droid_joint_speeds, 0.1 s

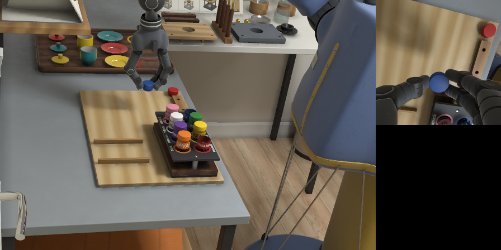R joints 128 17 -118 111 -64 31 -19, 663 1 127, -6 -3 -100, -94 -33 6, 24, tips 0 -25 176, 15 21 178, -15 22 178. Torso joints 508. Base. Camera 727 1701 960, -10 -86 -49, -99 4 13

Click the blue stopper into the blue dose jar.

[0.10, -0.25, 0.21, 0.17, -0.01, 0.07, -0.21, 0.94, 0.000, 0.000, 0.000, 0.000, 0.000, 0.000, 0.000, 0.000, 0.000, 0.000, 0.000, 0.000, 0.00]
